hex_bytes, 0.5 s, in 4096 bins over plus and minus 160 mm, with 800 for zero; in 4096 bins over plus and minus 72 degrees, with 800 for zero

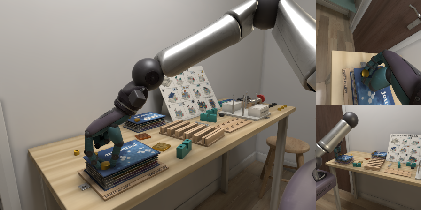R -136 234 449, -1 100 0, -99 -1 -11, 14, tips 17 28 124, 21 61 125, 6 55 124, -10 43 56, -22 41 51. Base. Camera 298, -1 21 98, 100 3 0

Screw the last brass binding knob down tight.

7EA7FB7F27F88067FFFFF7EF7F680F8027DC7EB8028B6870800800800800800800800800800
